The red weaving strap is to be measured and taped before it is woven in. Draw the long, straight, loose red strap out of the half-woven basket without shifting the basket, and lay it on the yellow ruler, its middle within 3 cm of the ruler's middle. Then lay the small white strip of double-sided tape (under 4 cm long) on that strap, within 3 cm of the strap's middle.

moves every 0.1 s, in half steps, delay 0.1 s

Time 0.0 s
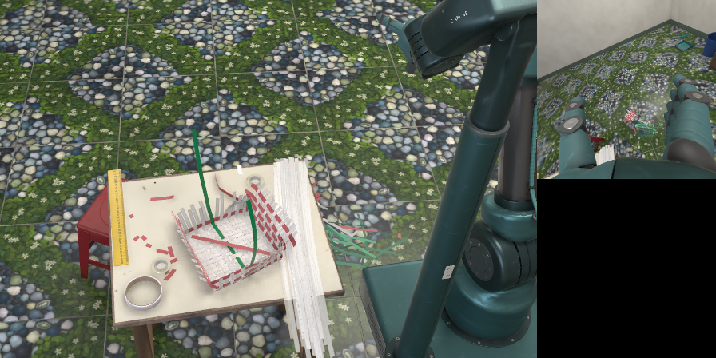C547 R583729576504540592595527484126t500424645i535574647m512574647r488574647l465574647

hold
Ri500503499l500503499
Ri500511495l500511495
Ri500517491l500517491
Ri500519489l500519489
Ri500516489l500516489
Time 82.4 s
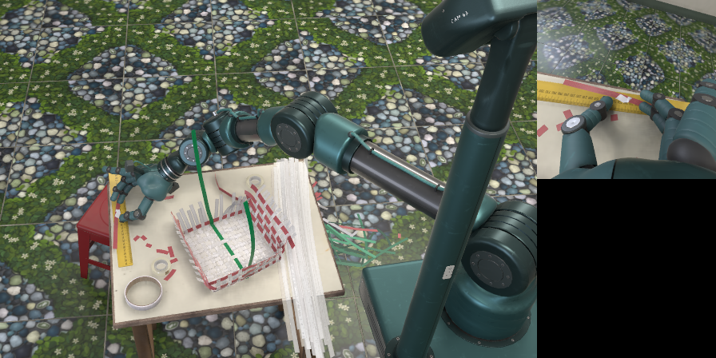C547 R416833533425562479464488593041t500469644i535601631m512528647r488528646l465602630

R498508499500488500500
R498508499499490497500
R499508497499490497500
R499508497498492499500
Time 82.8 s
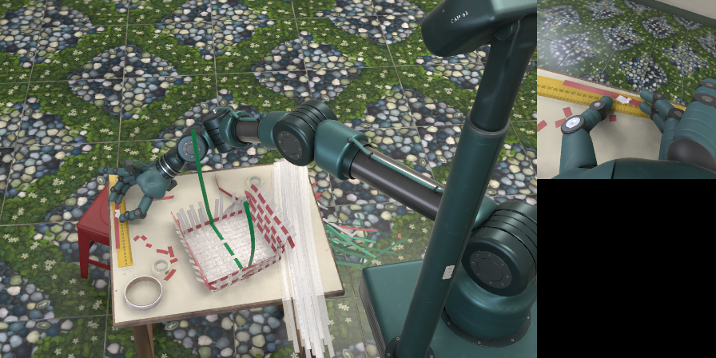C547 R415832533426562474458488590042t500469644i535601631m512528647r488529647l465602630

R501508498500494500500
R501508498500496500500t500500501
hold
hold
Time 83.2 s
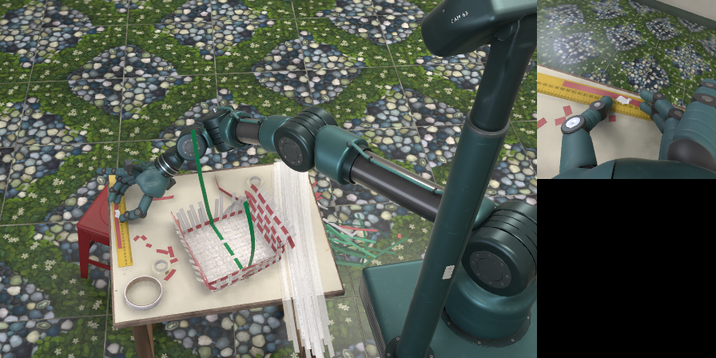C547 R415832532427562471455487588042t500469645i535601631m512528647r488529647l465602630

hold
R501508498502500501500
R501508498504500501500t500500499r500499500
R501506496508500501500
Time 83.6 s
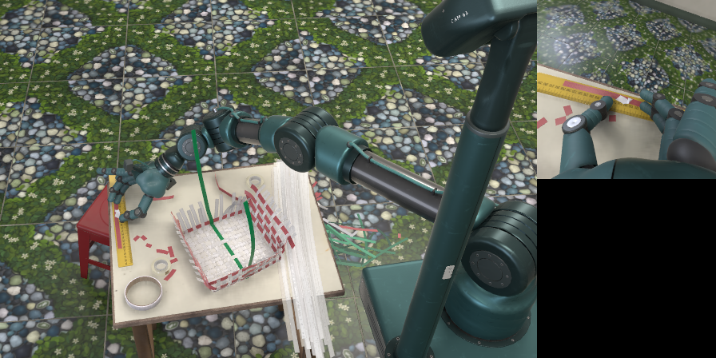C547 R415832532427562472455487588041t500469645i535601631m512528647r488529647l465602630

R501506496512500503500
Rt500499500
R502506501506500502500
hold
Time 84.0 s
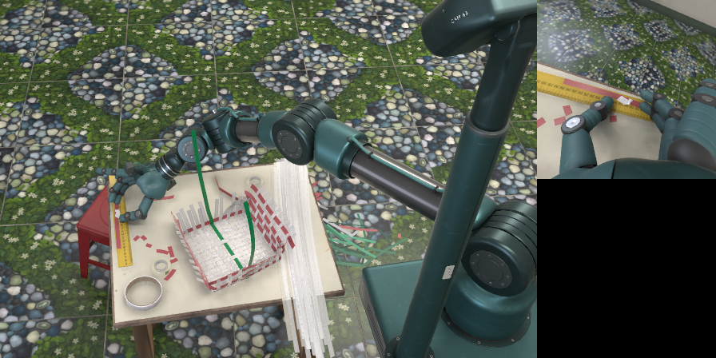C547 R415832532426562474455482587040t500470644i535601631m512528647r488529647l465602630

hold
R500500500t500498501
R502492501t500496501m500502500r500502500
R503472503t500495501
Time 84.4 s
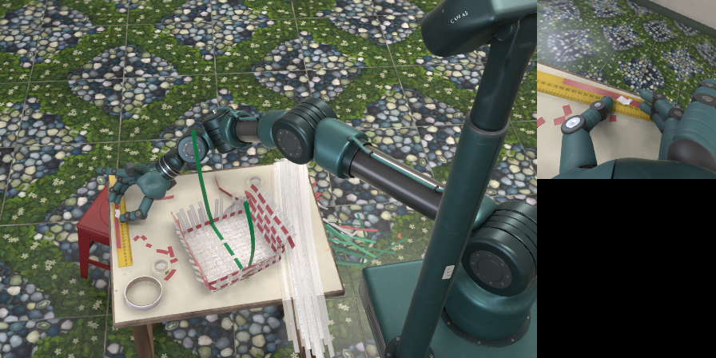C547 R415832532426562475455482587041t500469644i535601631m512528647r488529647l465602630

R506450511t500498501
R513426520t500496500m500504500r500504500
R521412528t500499500m500502500r500501500
R528400537t500496500m500504500r500504500
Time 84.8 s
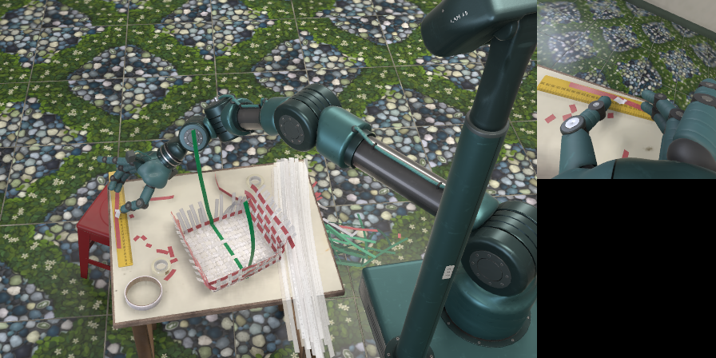C547 R417822534426562475455481587047t500466645i535601631m512531647r488532647l465602630

R531404540t500499500m500501500r500501500
R528422537t500496500m500504500r500504500
R521446528t500495500m500505500r500505500
R510474513
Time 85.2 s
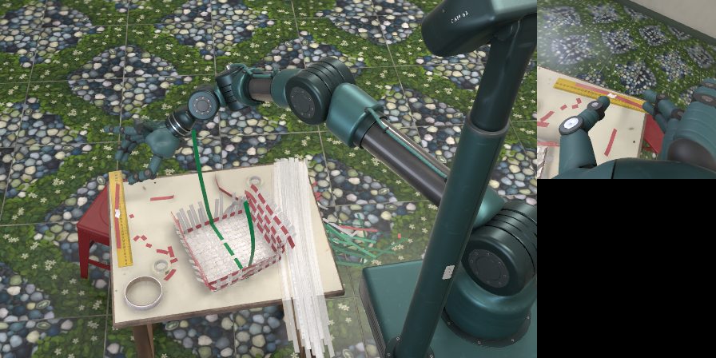C547 R422806541426562475455481587051t500464645i535601631m512534647r488533647l465602630

R504488506
hold
hold
hold
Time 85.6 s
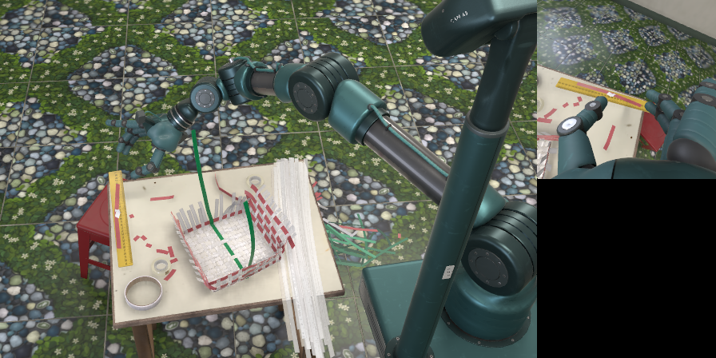C547 R423802543426562475455481587059t500460645i535601631m512538647r488538647l465602630

hold
hold
hold
hold
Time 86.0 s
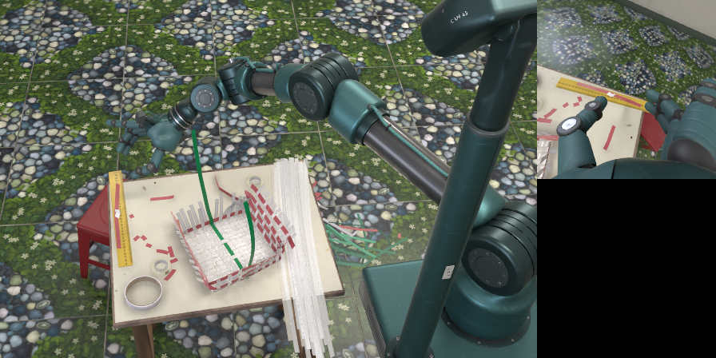C547 R423802543426562475455481587059t500460645i535601631m512538647r488538647l465602630

hold
hold
hold
hold
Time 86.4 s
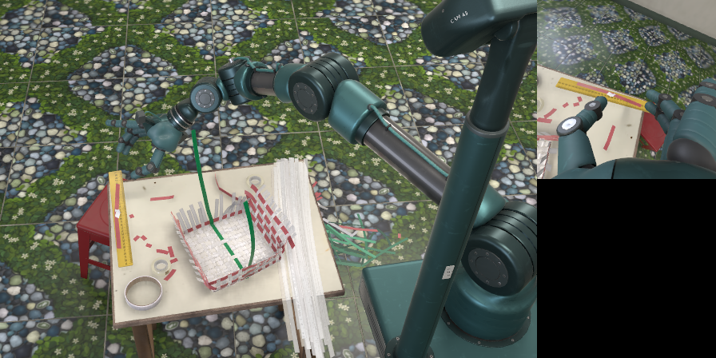C547 R423802543426562475455481587059t500460645i535601631m512538647r488538647l465602630

done
